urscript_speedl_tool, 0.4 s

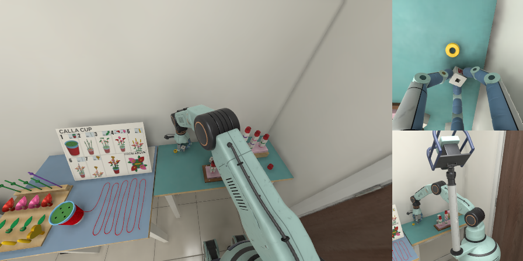R -86 698 518, 0 100 0, 39 0 92, 25, tips 0 -19 146, 19 10 147, -19 10 147. Base. Camera 1523, 0 72 69, 100 0 0

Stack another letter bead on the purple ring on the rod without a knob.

speedl(in_tool([-0.034, -0.001, -0.059, 0.00, 0.00, -0.19]), a=5)
rq_move(237)
set_thumb([0.000, 0.000, 0.000])
set_index([0.000, 0.000, 0.000])
set_middle([0.000, 0.000, 0.000])
set_base([0.000, 0.000, 0.000])
